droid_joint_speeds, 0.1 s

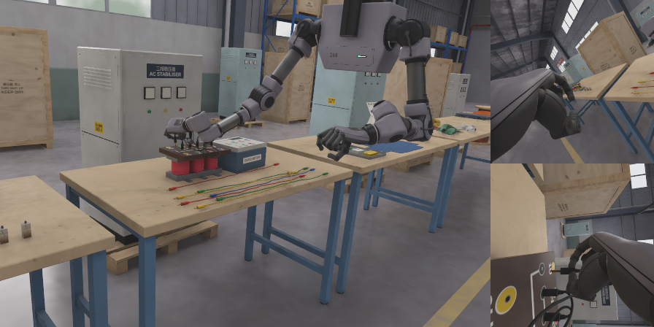R joints 22 18 41 -56 -71 60, 442 -625 183, -50 -58 -64, 57 -78 26, 0, tips 13 34 109, 21 53 110, 5 45 63, -12 43 55, -28 40 51. L joints -3 13 113 63 -51 -45, 510 172 283, 42 -43 -80, -61 52 -60, 10, tips 16 -29 108, 22 -63 109, 5 -44 74, -11 -40 66, -27 -38 59. Torso joints 710. Base. Camera 1579 744 552, -74 -62 -26, -65 76 7

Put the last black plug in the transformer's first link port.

[0.00, 0.00, 0.00, 0.00, 0.00, 0.00, 1.00, 0.008, -0.029, 0.021, 0.000, 0.039, 0.030, 0.000, 0.000, 0.000, 0.000, 0.000, 0.000, 0.000, 0.000, 0.000, 0.00, 0.00, 0.00, 0.00, 0.00, 0.00, 0.90, 0.000, 0.000, 0.000, 0.000, 0.000, 0.000, 0.000, 0.000, 0.000, 0.000, 0.000, 0.000, 0.000, 0.000, 0.000, 0.000, 0.000, 0.000, 0.00]
